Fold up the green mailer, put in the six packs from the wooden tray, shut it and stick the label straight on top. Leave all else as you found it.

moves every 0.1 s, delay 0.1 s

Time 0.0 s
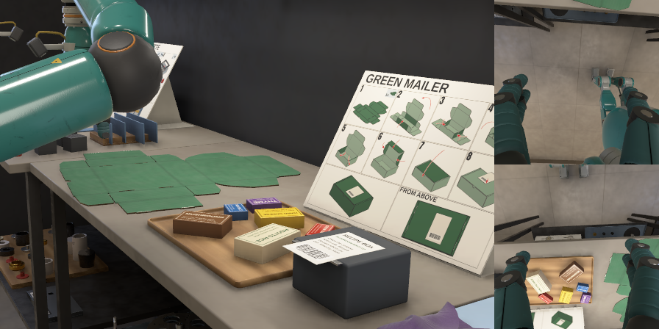C514 R440545514500600500448500585126t500425646i512574647m488574647e466520452 L374543580500600501552501414126t500575645i512426647m488426647e310520590

hold
R500497500 L500497500e499496499
R499489500e498489499 L499490500e497489498
R498481499501500499500e496481498 L499481499501500499500e497481498
R498475499e494476497 L499475499e498477498
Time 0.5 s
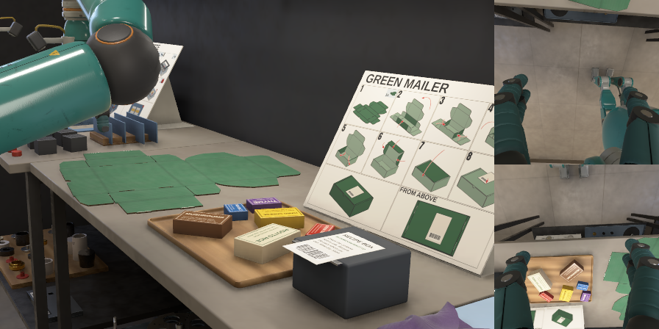C514 R440541514501600501448500585126t500425646i512574647m488574647e465518452 L374540580500600501552501414126t500575645i512426647m488426647e309518590

R499470499e492474498 L499471499500500499500e501478500
R500473499500500499500e492475498 L499473499e501479500
R500476500e492476497 L499478500500500500500e499478499
R500478500e491478497 L500478500e498477498
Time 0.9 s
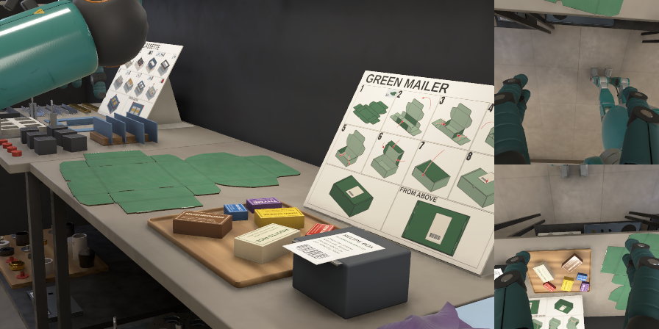C514 R439528514502600501448500585126t500425646i512574647m488574647e462506451 L373528579501600501552500414126t500575645i512426647m488426647e309509589

R500480500e491480496 L500480500e498477497
R500484500e491482496 L500483500e498480497
R501489501500500501500e491487496 L501487501e500483498
R503496501499500502500e490490495 L503495501500500501500e499484498
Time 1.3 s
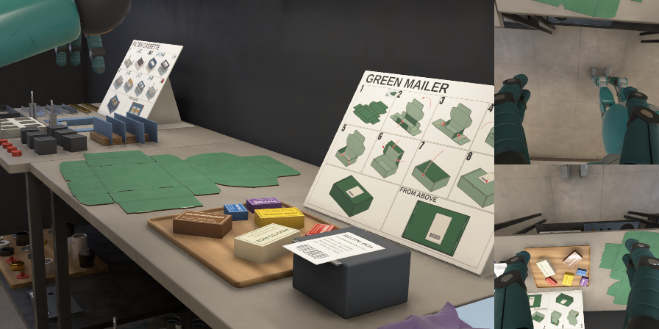C514 R439520514502600501448500585126t500425646i512574647m488574647e458497450 L373519580501600501552501414126t500575645i512426647m488426647e309499588

R503503501 L503502501499500502500
R501505501 L502504501
L501503501
hold
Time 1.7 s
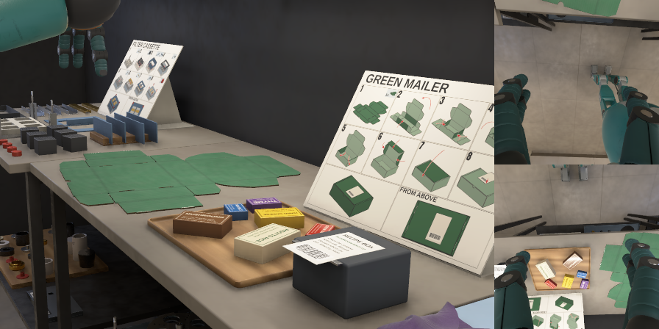C514 R440521514500600500448500585126t500425646i512574647m488574647e456496448 L374520580498600500551501414126t500575645i512426647m488426647e309495588

hold
hold
B501502500
B501505499
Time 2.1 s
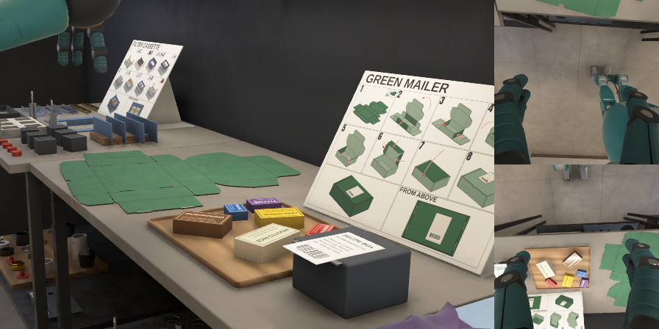C514 R440520514500600500448500585126t500425646i512574647m488574647e456495448 L374519580499600500551501414126t500575645i512426647m488426647e309495588

B502509498
B503512497
B504514497
B505517497
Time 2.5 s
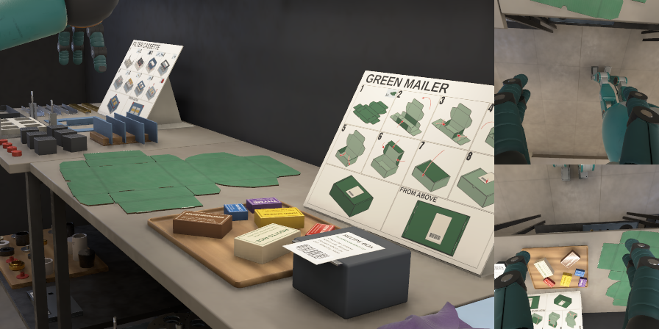C514 R439520517500600501449500586126t500425646i512574647m488574647e454495451 L374519583499600501551501414126t500575645i512426647m488426647e309495592

B506520496
B506522495
B506524495
B507527494
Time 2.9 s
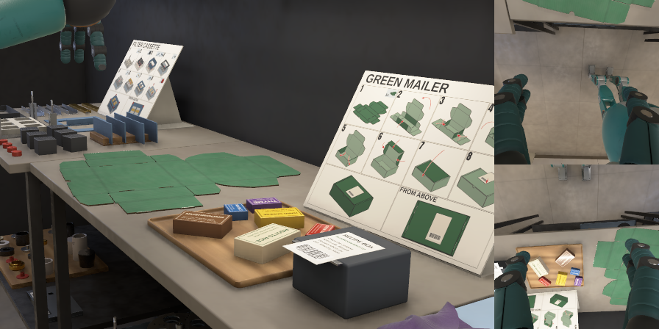C514 R438520526500600501450500586126t500425646i512574647m488574647e452495458 L373519593499600500550501413126t500575645i512426647m488426647e308495601

B508529494
B509531493
B509533493
B509534493
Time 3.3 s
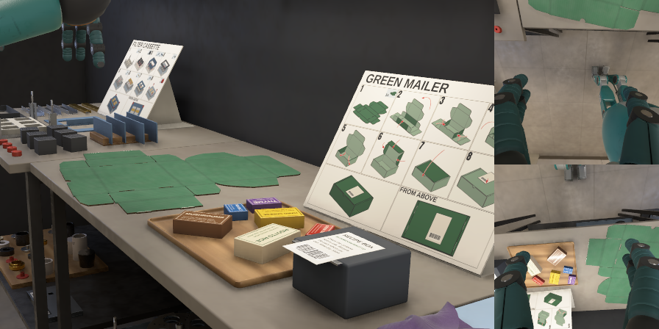C514 R435520537500600501451500587126t500425646i512574647m488574647e449495469 L372519605499600501548501412126t500575645i512426647m488426647e307495614

B510536493
B511537492
B511537492
B510538492
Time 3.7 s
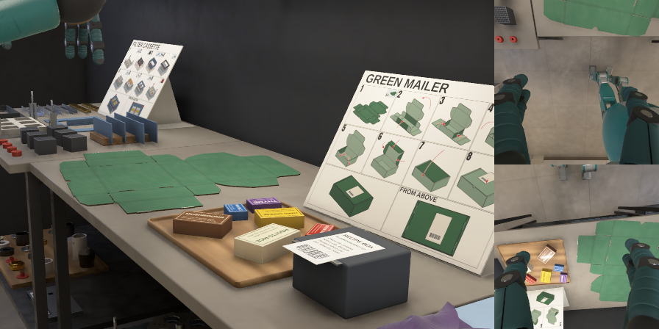C514 R433520549501600501453500588126t500425646i512574647m488574647e445495483 L371519619499600501546501411126t500575645i512426647m488426647e307495631

B510539492
B511539492
B511538492
B511538492
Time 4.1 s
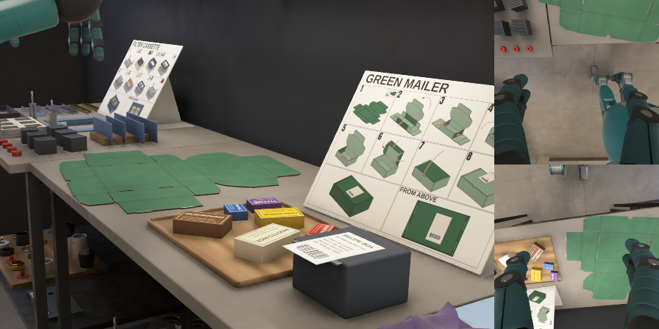C514 R430520564501600501455500590126t500425646i512574647m488574647e441495497 L370519635499600501544501410126t500575645i512426647m488426647e306495649

B510538492
B510537492
B510536492
B510535492
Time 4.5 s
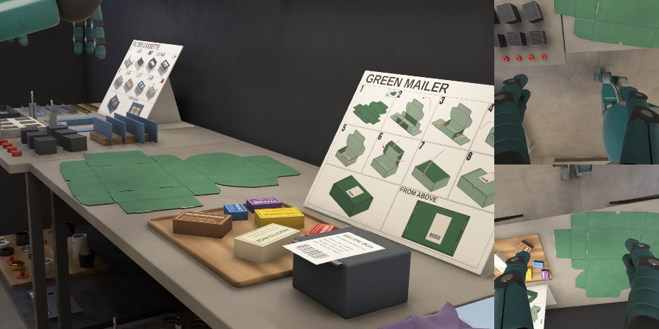C514 R429520579500600500458500591126t500425646i512574647m488574647e437495512 L370519651499600501542501409126t500575645i512426647m488426647e307495666

B509533493
B509532494
B508530494
B507528494
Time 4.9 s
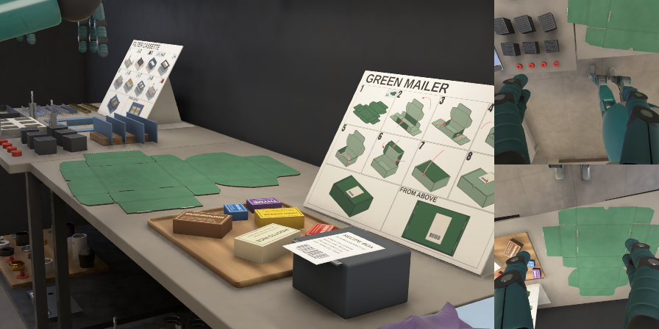C514 R427520593501600501460500592126t500425646i512574647m488574647e434495525 L371519667499600501540501408126t500575645i512426647m488426647e307495682

B507525494
B507523495
B506520496
B505518496
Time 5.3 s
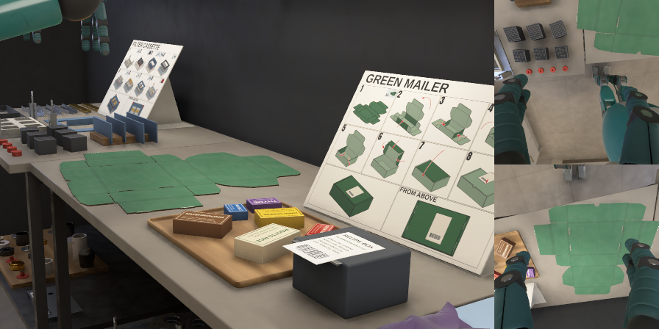C514 R426520602501600500461500592126t500425646i512574647m488574647e432495535 L371519677499600501538501408126t500575645i512426647m488426647e308495694

B504515497
B503512497
B502509498
B502507499
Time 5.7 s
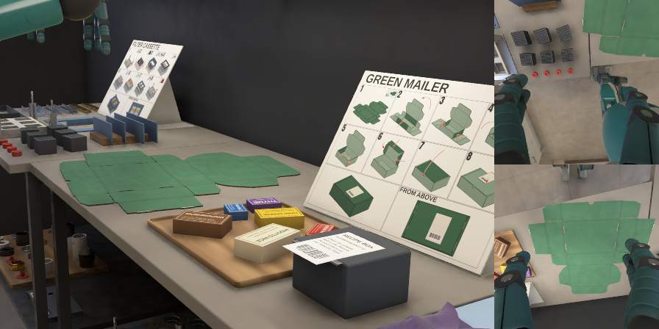C514 R426520609501600500462500593126t500425646i512574647m488574647e431495541 L371519684499600500537501407126t500575645i512426647m488426647e308495702

hold
hold
hold
hold
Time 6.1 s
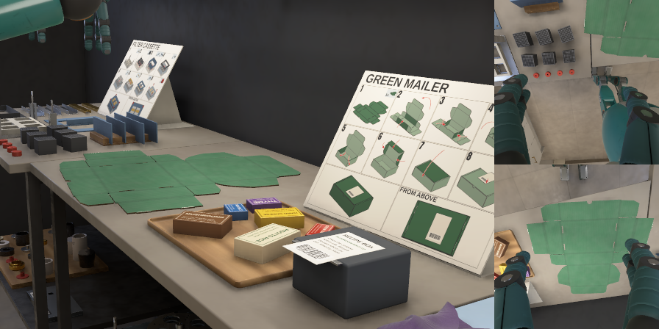C514 R426520610501600500462500593126t500425646i512574647m488574647e431495542 L372519685499600500537501407126t500575645i512426647m488426647e308495703

hold
hold
hold
hold
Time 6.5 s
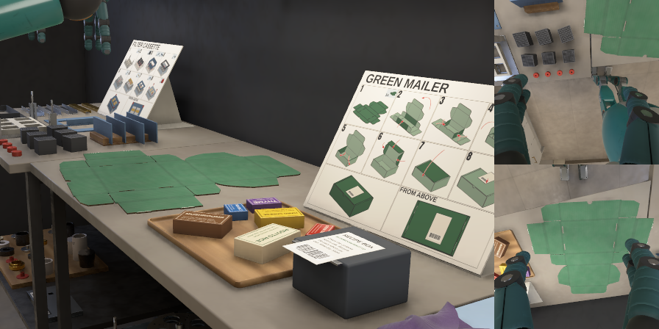C514 R426520610501600500462500593126t500425646i512574647m488574647e431495542 L371519685499600501537501407126t500575645i512426647m488426647e308495703

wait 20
L500501498499501500500
L500503495497501501500
L501505492495501501500
L501506490493502501500
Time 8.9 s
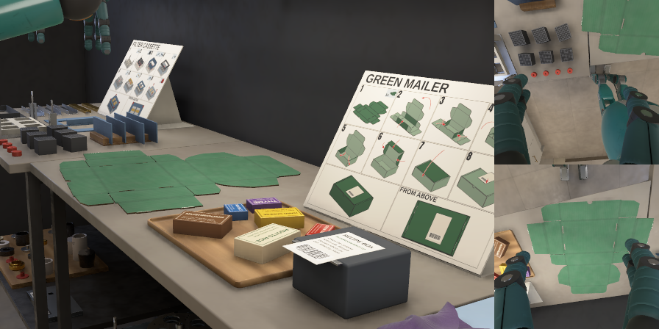C514 R426520610501600500462500593126t500425646i512574647m488574647e431495542 L371520684499600498536498407126t500575645i512426647m488426647e309495703

L501506488492503502500
L500507486490503502500
L500508483488503502500
L500507480487503502500e499502500
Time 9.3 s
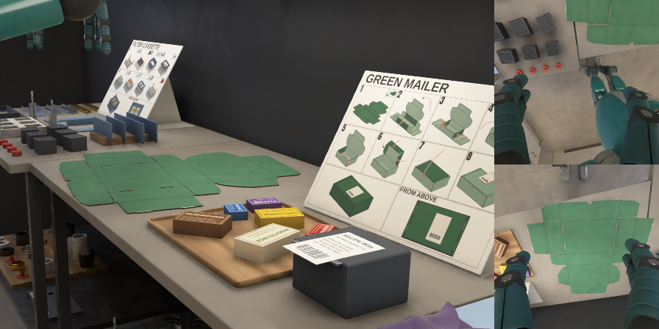C514 R426520610501600500462500593126t500425646i512574647m488574647e431495542 L372523677495599484532486406126t500575645i512426647m488426647e309497704

L501506478485503502500e499501500
L501505476483502503500e499502500
L500504475481502503500
L500502473479501503500
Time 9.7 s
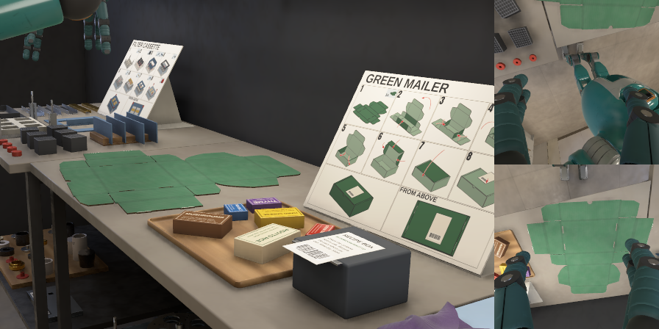C514 R426520610501600501462500593126t500425646i512574647m488574647e431495542 L372525667490592462530466411126t500575645i512426647m488426647e309497704

L501499472478500503500
L503496472477499504500
L505493473475497504500e500503501
L507490475474495504500
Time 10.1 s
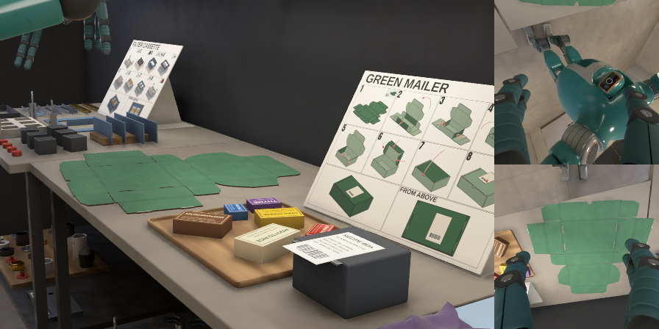C514 R426520610501600500462500593126t500425646i512574647m488574647e431495542 L372524655486576437532443424126t500575645i512426647m488426647e310500705

L509486477473493505500
L512484480472491506500
L516482485472489506500e498506501
L520480491471487507500e497506501
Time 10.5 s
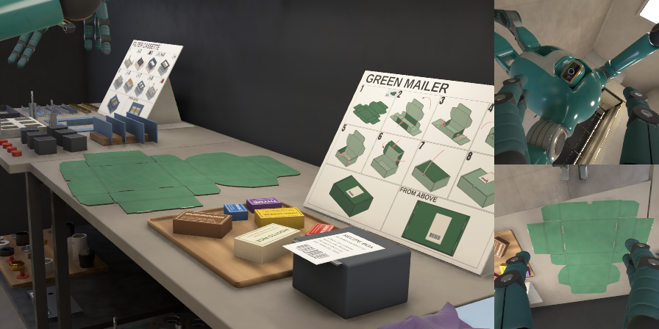C514 R426520610501600500462500593126t500425646i512574647m488574647e431495542 L377517643491539408545419462126t500575645i512426647m488426647e309503705

L525480498471485509500e499506501
L530483506471483510500e499506501
L534485514472481511500
L537491522472479513500
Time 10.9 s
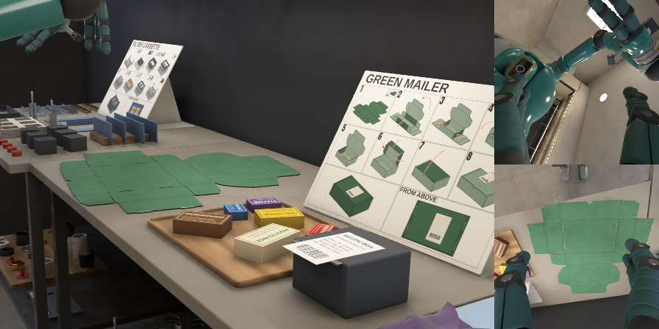C514 R426520610501600501462500593126t500425646i512574647m488574647e431495542 L389507643512496401560421510126t500575645i512426647m488426647e308506706

L540498530473477515500
L541506538474476518500e496505500
L540516545475475520500e496504500
L540527550476474521500e497508501
